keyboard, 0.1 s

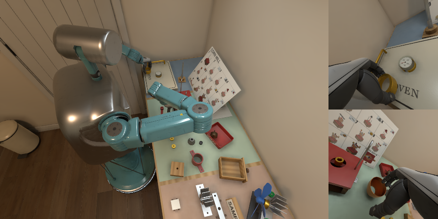R 46 758 515, 0 100 0, 98 0 -21, 72, tips 15 3 124, 21 90 125, 4 90 126. L -162 816 985, 0 100 0, -47 0 -88, 51, tips 15 -12 125, 21 -78 126, 4 -78 125. Base. Camera 1666, -3 81 59, 100 4 0

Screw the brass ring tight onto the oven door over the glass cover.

R> x1 L> d12 r9 s4 q7 x15
